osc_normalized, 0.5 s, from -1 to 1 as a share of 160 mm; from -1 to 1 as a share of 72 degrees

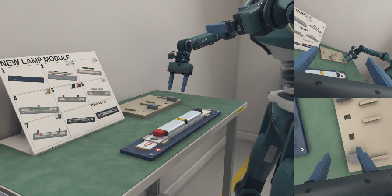R 401 -292 934, 19 31 -93, 86 -51 1, 58. L 311 284 1226, 53 -84 -7, -77 -51 38, 110. Base. Camera 484 1054 1197, 4 -97 -23, -100 -4 0

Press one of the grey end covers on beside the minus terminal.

[0.034, -0.249, -0.003, -0.003, 0.007, 0.000, -0.05, 0.000, 0.000, 0.000, 0.000, 0.000, 0.000, -1.00, 0.000, 0.000, 0.000]
